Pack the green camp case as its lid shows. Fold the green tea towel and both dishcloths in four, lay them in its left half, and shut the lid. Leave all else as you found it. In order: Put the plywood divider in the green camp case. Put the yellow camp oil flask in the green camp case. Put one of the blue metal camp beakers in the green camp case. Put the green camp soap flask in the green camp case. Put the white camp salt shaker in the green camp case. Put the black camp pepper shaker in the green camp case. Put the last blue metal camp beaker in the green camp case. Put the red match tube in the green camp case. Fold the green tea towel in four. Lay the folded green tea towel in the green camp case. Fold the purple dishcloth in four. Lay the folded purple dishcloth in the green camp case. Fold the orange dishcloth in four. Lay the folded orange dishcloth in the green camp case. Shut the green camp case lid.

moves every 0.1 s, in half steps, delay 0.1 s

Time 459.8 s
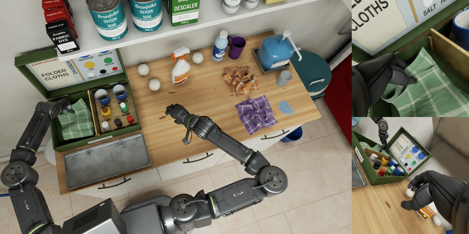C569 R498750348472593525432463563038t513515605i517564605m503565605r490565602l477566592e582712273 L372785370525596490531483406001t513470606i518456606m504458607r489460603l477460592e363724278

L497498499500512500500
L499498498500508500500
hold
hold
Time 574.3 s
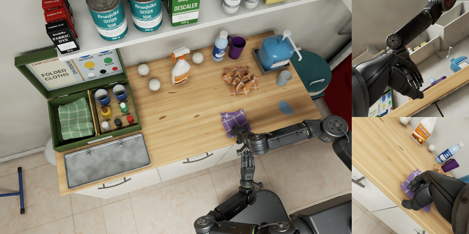C569 R576788335501600497461503592031t512518604i517561605m503561605r490561602l477563592e660732328 L590790314493510599501599490070t513502604i518420606m504420605r489419602l477420590e536776232

R499512504
R499506509
R497500511
R497500511
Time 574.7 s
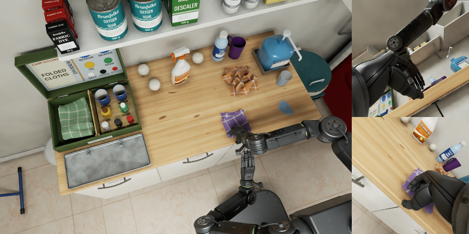C569 R576790336501600497461503592031t512518604i517561605m503561605r490561602l477563592e660733328 L590789314493510599501599490070t513502604i518420606m504420605r489419602l477420590e536776232

R497498511
R500500513e499514498
R500498513e499514498
R500500513e499510498
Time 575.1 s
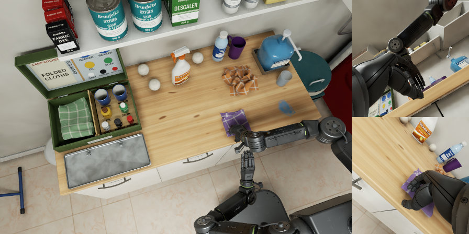C569 R575790338501600497461503592031t512518604i517561605m503561605r490561602l477563592e659734327 L590789314493510599501599490070t513502604i518420606m504420605r489419602l477420590e536776232

R498500513e495502497
R497500511
R499498511
R501498508
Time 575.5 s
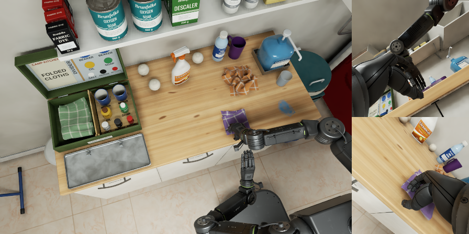C569 R574790341501600497461503592031t512518604i517561605m503561605r490561602l477563592e659735327 L590790314493510599501599490070t513502604i518420606m504420605r489419602l477420590e536776232

R500498506
hold
R501498502
hold
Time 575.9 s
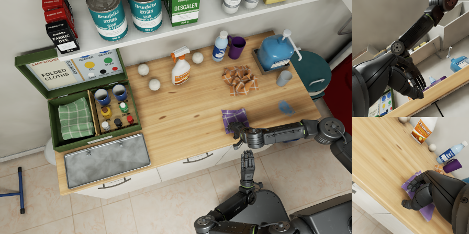C569 R574790342501600497461503592031t512518604i517561605m503561605r490561602l477563592e659735327 L590790314493510599501599490070t513502604i518420606m504420605r489419602l477420590e536776232

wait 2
R503486501t500494500i500506500m500506500r500506500l500506500
R502476506t500489500i500511500m500511500r500511500l501509500
R501468516500502500500
R499470528
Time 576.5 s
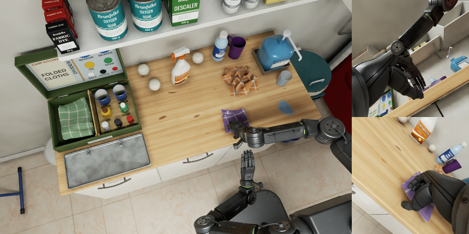C569 R574789343501600497461503592041t512513604i517566605m503567605r489567602l477568592e659734327 L590790314493510599501599490070t513502604i518420606m504420605r489419602l477420590e536776232

R495480542500504500500l500503500
R492488551500504500500
R491494556500504500500
R491496556500504500500
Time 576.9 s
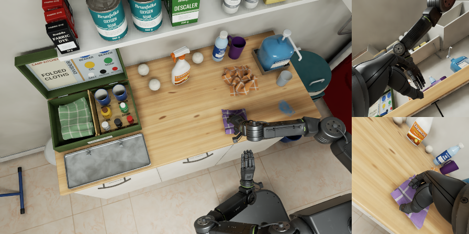C569 R573785349501600497463504593053t512507604i517571605m503572605r489572602l477574592e657733326 L590790314493510599501599490070t513502604i518420606m504420605r489419602l477420590e536776232

R492496558500504500500l499501500
R492498558501506502500
R491506556501506502500
R492516547501506502500
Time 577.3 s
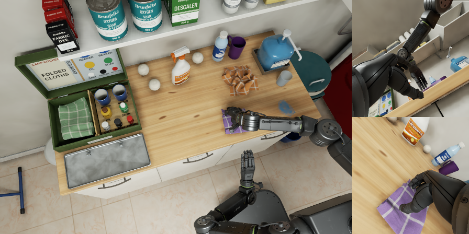C569 R571784360502600496465504594053t512507604i517571605m503572605r489572602l476575592e653733324 L590790314493510599501599490070t513502604i518420606m504420605r489419602l477420590e536776232

R495522531
R499524515
R501522504
R502518499
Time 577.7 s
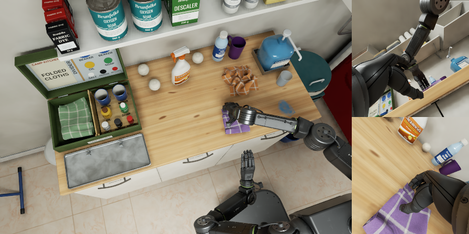C569 R569788366501600496467504594053t512507604i517571605m503572605r489572602l476575592e648735320 L589790314493510599501599490070t513502604i518420606m504420605r489419602l477420590e536776232

R504512499
R503510497
hold
hold
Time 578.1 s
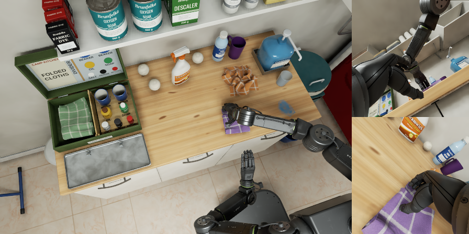C569 R569791367501600496467504594053t512507604i517571605m503572605r489572602l476575592e648737319 L590790314493510599501599490070t513502604i518420606m504420605r489419602l477420590e536776232

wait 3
R504500499
hold
hold
R503500497
hold
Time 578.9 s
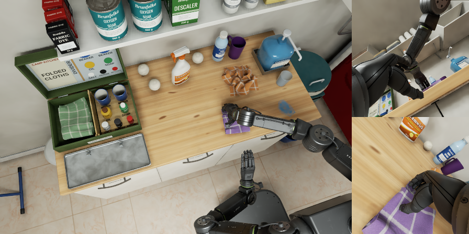C569 R569792366501600496467504594053t512507604i517571605m503572605r489572602l476575592e648737319 L590790314493510599501599490070t513502604i518420606m504420605r489419602l477420590e536776232

hold
R504500499
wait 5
R502500499t501506500i500495500m500494500r500494500l501495500
R501500502t501511500m500489500r500490500l501489500
R501500504t500505500i500495500r500495500
R501500504t500504500i500495500m500495500r500495500l500497500
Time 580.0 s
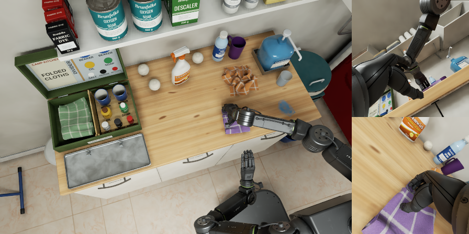C569 R569792367501600496467504594044t513511604i517568605m503567605r489567602l477569592e647738319 L590790314493510599501599490070t513502604i518420606m504420605r489419602l477420590e536776232

R501500504t500503500i500495500m500498500l500498500
R501500504i500498500r500494500l500496500
R502500506t501514497i500494499m500496499r500495500l500495500
R502500506t502524494i500488498m500493499r500495500l500495500
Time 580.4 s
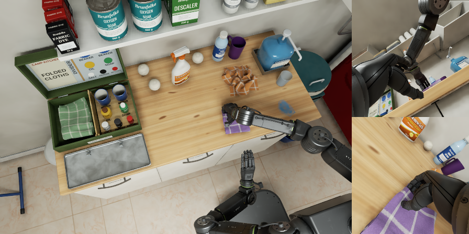C569 R568792368501600496467504594034t513516604i517563605m503561605r489562602l477563592e646738318 L590789314493510599501599490070t513502604i518420606m504420605r489419602l477420590e536776232

Rt502522494i500488498m500493499r500496500l500496500
R503500501t501509498i500494499r500495500l500495500
Rt499498501i500499500m500497500r500494500l500494500
Rt499494503i500501501m500498501r500495500l500495500
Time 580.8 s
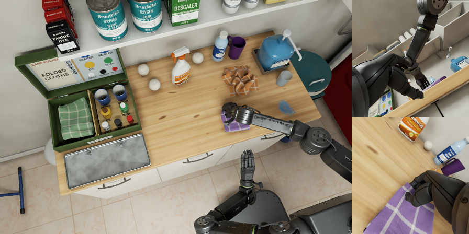C569 R568792369501600496467504594003t515537599i517552603m503554603r490556602l477558592e645738317 L590790314493510599501599490070t513502604i518420606m504420605r489419602l477420590e536776232

Rt499493503i500502501r500496500l500496500
Rt499494502
R503500497t499495502m500499501r500498500l500498500
Rr500498500
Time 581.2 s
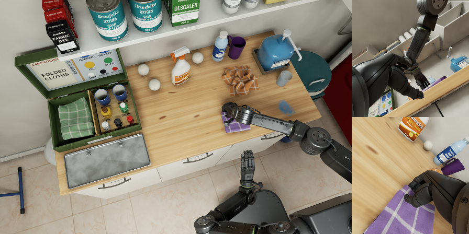C569 R568792369501600496467504594010t513531602i517553604m503552604r489550602l477552592e645738317 L590789314493510599501599490070t513502604i518420606m504420605r489419602l477420590e536776232

Rt500496501i500501501
Rt500497501i500500501l500499500
Rr500499500
R504492499502498499500l500499500
R504482499r500499500l500498500
R504470499504494501500r500499500
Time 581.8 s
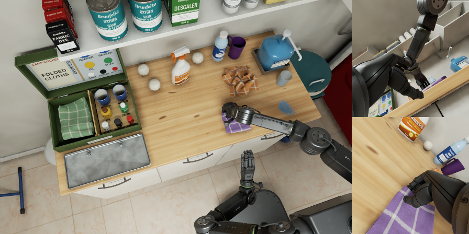C569 R568792369501600496467504594012t513527604i517554605m504551605r489548602l477550592e645738317 L590790314493510599501599490070t513502604i518420606m504420605r489419602l477420590e536776232

R506464498504492501500m500499500r500499500
R518470496503486501500
R532480494503480501500t500494500i500504500m500507500r500507499l500510500
R541490491503474503500t500491500i500508500m500511500r500512500l500514500
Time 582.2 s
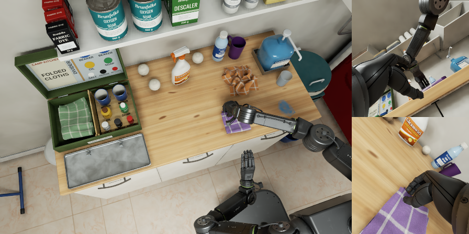C569 R569787369501600499463502593014t513526604i517554605m504551605r489547602l477548592e648736320 L590789314493510599501599490070t513502604i518420606m504420605r489419602l477420590e536776232

R534496493503480501500l500510500
Rr500509500l500507499
R505498496r500505500
hold
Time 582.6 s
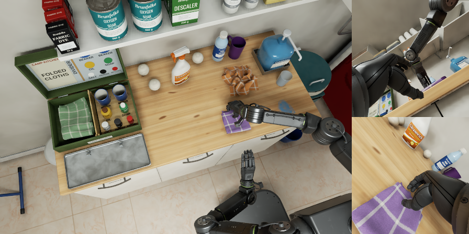C569 R574786368500600501452500588031t513518604i517561605m503561605r489559602l476561592e658736327 L590789315493510599501599490070t513502604i518420606m504420605r489419602l477420590e536776232

R502500499
R504502501
R504504499
R504504499
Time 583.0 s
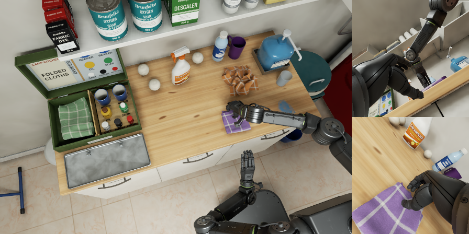C569 R574786368501600500452500588032t513517604i517561605m503562605r489562602l476563591e658736327 L590790314493510599501599490070t513502604i518420606m504420605r489419602l477420590e536776232

R503506497
R503506497
R504506499
R502504499
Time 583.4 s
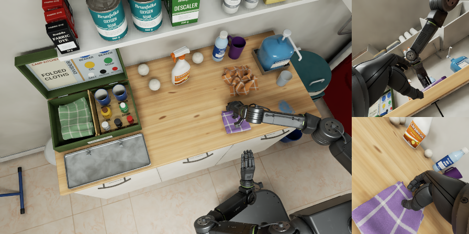C569 R574788368501600500452500588032t513517604i517561605m503562605r489562602l476563591e658737327 L590790314493510599501599490070t513502604i518420606m504420605r489419602l477420590e536776232

R502504499
hold
hold
hold
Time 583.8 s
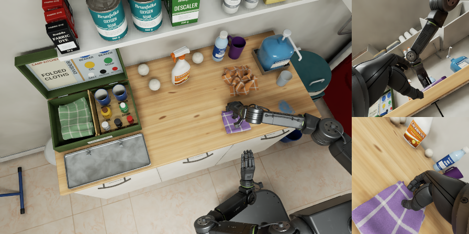C569 R574789368501600500452500588032t513517604i517561605m503562605r489562602l476563591e658737326 L590790314493510599501599490070t513502604i518420606m504420605r489419602l477420590e536776232

R510500497501496502500
R515500495501492502500
R521502493501486502500
R525502492501484502500
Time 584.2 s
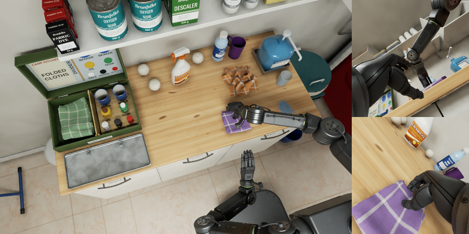C569 R575789368500600501449499586032t513517604i517561605m503562605r489562602l476563591e660737327 L590790314493510599501599490070t513502604i518420606m504420605r489419602l477420590e536776232

R523506493501484502500
R518508492501488502500
R513510494500492500500
R507510496
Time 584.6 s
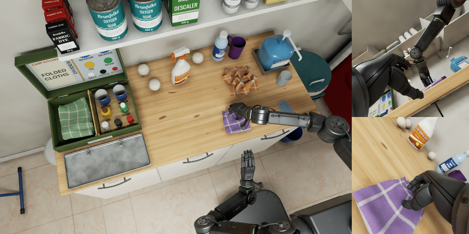C569 R578790367499600501442498581032t513517604i517561605m503562605r489562602l476563591e666739330 L590789314493510599501599490070t513502604i518420606m504420605r489419602l477420590e536776232

R503508497
R503506497
hold
hold
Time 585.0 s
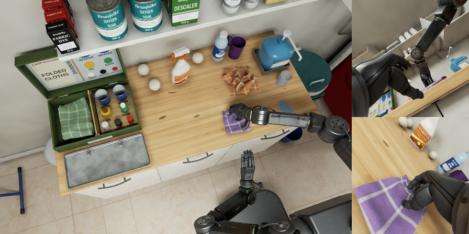C569 R579792366499600501441499581032t513517604i517561605m503561605r489562602l476563591e667739330 L590790314493510599501599490070t513502604i518420606m504420605r489419602l477420590e536776232

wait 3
R501500497i501500500
hold
hold
Rm500500501
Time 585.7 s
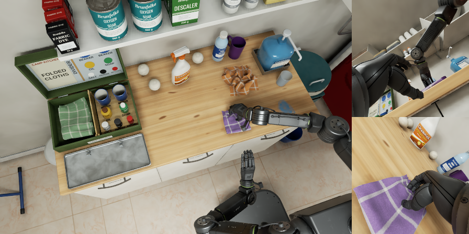C569 R579792366499600501441499581032t513517604i518561605m503561606r489562602l476563591e667740330 L590789314493510599501599490070t513502604i518420606m504420605r489419602l477420590e536776232

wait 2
Ri499500500
R502502499
R502504499
hold
Rm500501500
R501504497
hold
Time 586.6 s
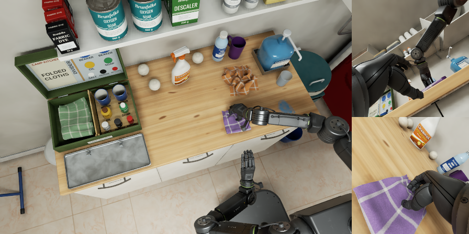C569 R579792366499600501441499581032t513517604i517561605m503561605r489562602l476563591e667740330 L590789314493510599501599490070t513502604i518420606m504420605r489419602l477420590e536776232

hold
R504504499
Rt500500501i501500500
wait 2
Rm500501501
hold
R503504497
R504506492m500502501
R504504488500498500500
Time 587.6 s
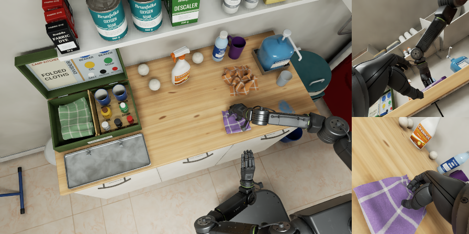C569 R579792366499600501441499581031t513518605i518561605m503561605r489562602l476563591e666740330 L590789314493510599501599490070t513502604i518420606m504420605r489419602l477420590e536776232

R505504484t500499500i499500500
R508506479500496500500
R508506474t500498499
R511504469500496500500m500499500
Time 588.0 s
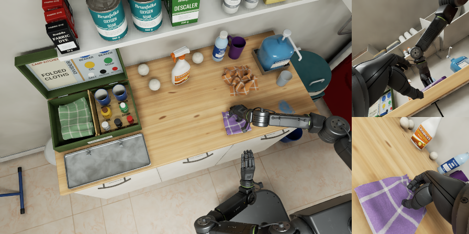C569 R579792364499600502440498580031t512519605i517562605m503563605r489562602l476563591e668740330 L590789314493510599501599490070t513502604i518420606m504420605r489419602l477420590e536776232

R511504469t501497500
R510506467498496501500m500498500
R510506467498496501500
R510504467497496499500m501498500
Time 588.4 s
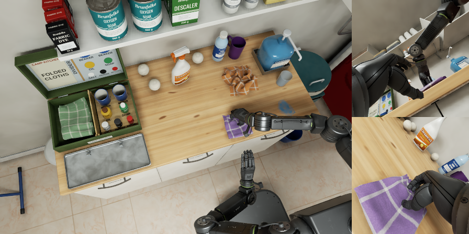C569 R580792359499600502439498579033t513517604i517561605m503563605r489562602l476563591e670741331 L590789314493510599501599490070t513502604i518420606m504420605r489419602l477420590e536776232

R512504467497496499500
R510506467499496498500
R510506467500496500500m500498501
R510506467500496500500
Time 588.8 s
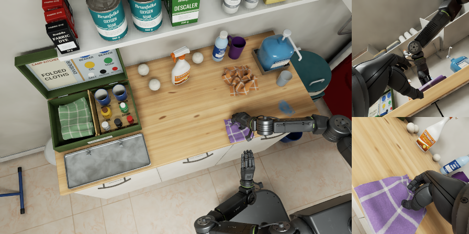C569 R581792354499600502437498577032t513517604i517561605m504562605r489562602l476563591e673741332 L590789314493510599501599490070t513502604i518420606m504420605r489419602l477420590e536776232

R512504467497496499500
R511506469497496499500
R510506472497496499500
R510506473
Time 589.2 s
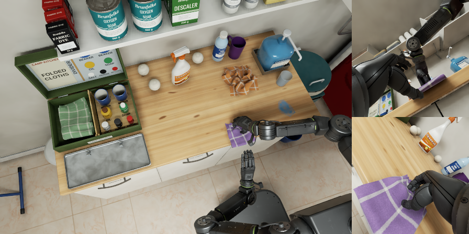C569 R583792348499600502435498576032t513517604i517561605m503561605r489562602l476563591e675742332 L590789314493510599501599490070t513502604i518420606m504420605r489419602l477420590e536776232

R509506476499496498500
R508506480
Rm500499500
hold
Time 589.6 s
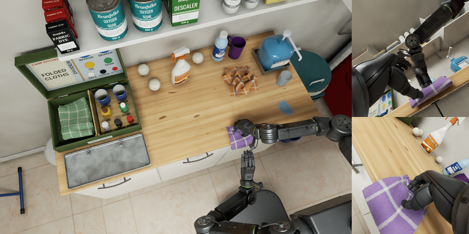C569 R584792345499600502433498574032t513517604i517561605m503561605r489562602l476563591e676742332 L590789314493510599501599490070t513502604i518420606m504420605r489419602l477420590e536776232

R503506497498500501500t500499501
hold
hold
hold
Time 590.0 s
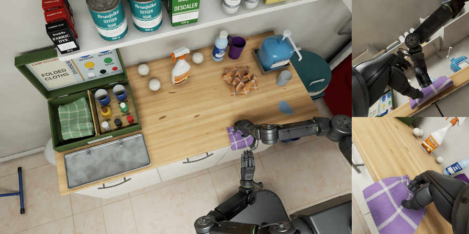C569 R584792344499600501433498574031t513517605i517561605m503561605r489562602l476563591e676742332 L590789314493510599501599490070t513502604i518420606m504420605r489419602l477420590e536776232

R504506499t500498500
Rm500500501
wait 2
R504490501 L505502503503498501500
R508468504t500498500m500501500 L508508506504496501500e516520499
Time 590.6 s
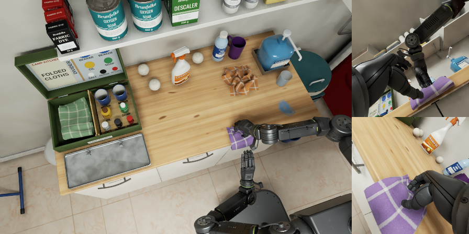C569 R584792344498600501433498574031t513517605i517561605m503561605r489562602l476563591e676742332 L590789314493510599501599490070t513502604i518420606m504420605r489419602l477420590e536776232

R523446513 L509514510505494503500e527528498
R545434523501498502500t500501500 L511518513505494503500e529530499
R568434533 L511518515507494502500e531528505
R582438538503496503500 L512518517e530528507
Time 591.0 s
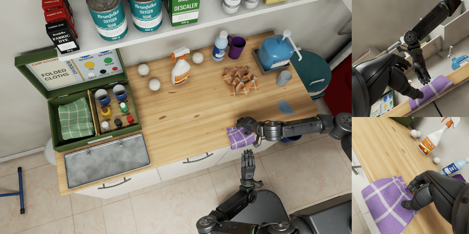C569 R587785346498600501433498574033t512516605i517561605m503562605r489562602l476563591e680738334 L590792316490507599500600493070t513502604i518420606m504420605r489419602l477420590e539780231

R590446538503496503500 L509516520504498501500e525524506
R595456534505494503500 L506514523502498499500e523520507
R599468526503494503500 L501508529502498499500e523518507
R604478523503494503500 L497504535e523518505
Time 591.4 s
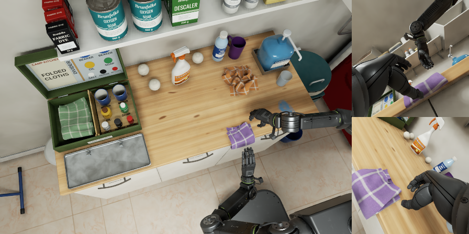C569 R601775353496600503431495572032t513517605i517561605m503562605r489562602l476563591e696734336 L592795320488504599500600496070t513502604i518420606m504420605r489419602l477420590e544784233

R609486517503494503500 L492502540e522518503
R611488516503494503500 L490502541e522518503
R603490512503494503500 L492498534e520514502
R592492510503494503500 L494492525e515510501
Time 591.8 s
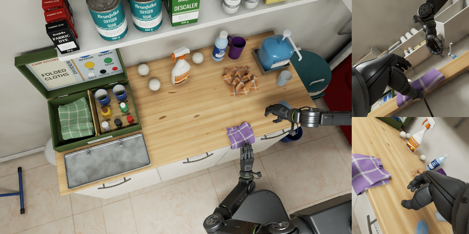C569 R620772357494600505428492569032t513517605i517561605m503562605r489562602l476563591e715732333 L591795327488504599501600496070t513502604i518420606m504420605r489419602l477420590e548787233

R574496507503496503500 L497486511e509506495
R556498503503496503500 L499484503e505504490
R545500502503496501500 L500482494e501502489
R540500500503496501500 L502480493
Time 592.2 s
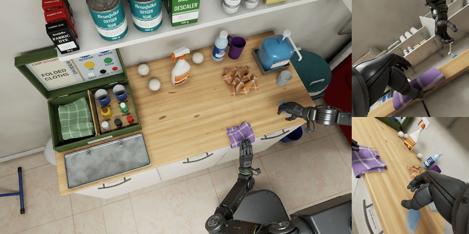C569 R634771359491599507427488567032t513517605i517561605m503562605r489562602l476563591e730732328 L590794330488504599501600496070t513502604i518420606m504420605r489419602l477420590e550788232

R535500499503496501500 L502478493
R530498496 L503478495
R522498497501498502500 L501478496
R518500496500498500500 L499478496
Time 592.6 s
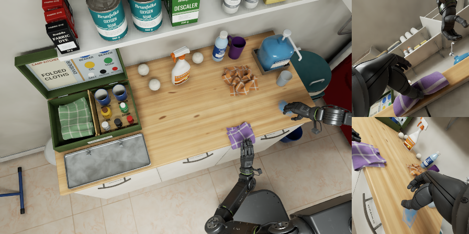C569 R641771359490599509425487565032t513517605i517561605m503562605r489562602l476563591e736732324 L590790330488504599500600496070t513502604i518420606m504420605r489419602l477420590e549788231

R511500496500498500500 L497480499
R510500497 L499484503
R505498496500498500500 L499488504
L499492504
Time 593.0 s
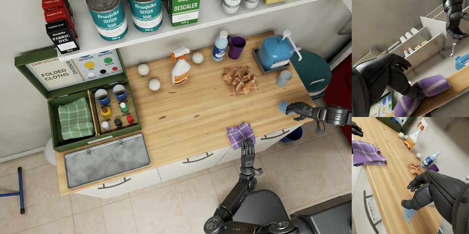C569 R643771359489599509424486564032t513517605i517561605m503562605r489562602l476563591e739731322 L590787330488504599501600496070t513502604i518420606m504420605r489419602l477420590e548787231

L499494503
hold
hold
hold
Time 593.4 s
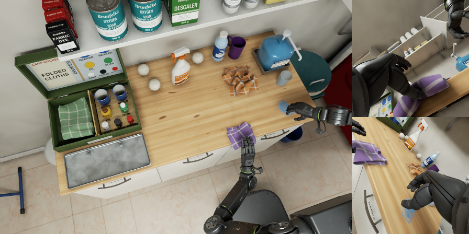C569 R643771359489599508424486564032t513517605i517561605m503562605r489562602l476563591e739731322 L590786331488504599501600496070t513502604i518420606m504420605r489419602l477420590e548787231

hold
hold
R499500498 L497500499
L497500497
hold
R499498498
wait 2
L503500491
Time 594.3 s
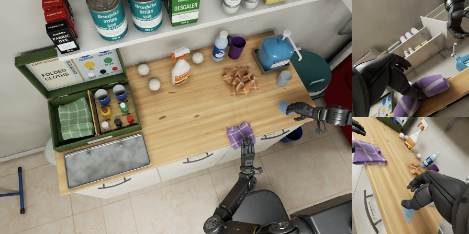C569 R643771359489599508424486564032t513517605i517561605m503562605r489562602l476563591e739731322 L589786330488504599501600496070t513502604i518420606m504420605r489419602l477420590e548787231

L505502484
L508504474
L509504470
L509510470
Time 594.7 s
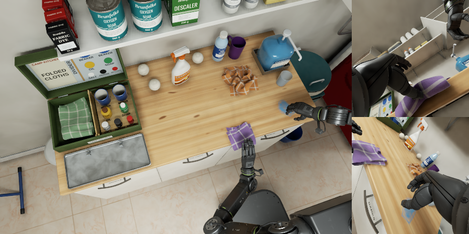C569 R643771359489599508424486564032t513517605i517561605m503562605r489562602l476563591e739731322 L590787328488504599501600496070t513502604i518420606m504420605r489419602l477420590e547787230

L508518474
L505528484e515512487
L503532491e523516486
L502534493e525518487
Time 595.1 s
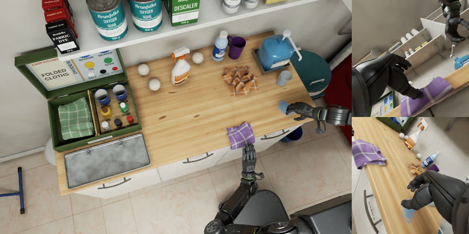C569 R643771359489599508424486564032t513517605i517561605m503562605r489562602l476563591e739731322 L592790324488504599501600496070t513502604i518420606m504420605r489419602l477420590e548788227

L502534493e524516490
L500528500e523514494
L495518510e521512499
L494510519
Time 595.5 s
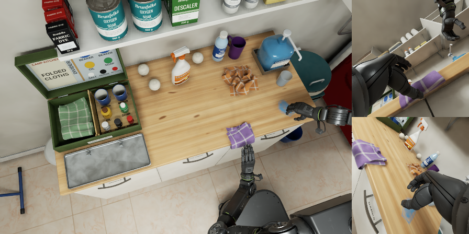C569 R643771359489599508424486564032t513517605i517561605m503562605r489562602l476563591e739731322 L592796324488504599500600496070t513502604i518420606m504420605r489419602l477420590e552790225

L492504521
L493500523
L492500521
L492500521
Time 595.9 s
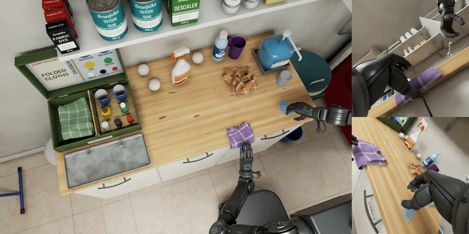C569 R643771359489599508424486564032t513517605i517561605m503562605r489562602l476563591e739731322 L590797328488504599501600496070t513502604i518420606m504420605r489419602l477420590e554792226

L494500519
L496500514
L497500509
hold
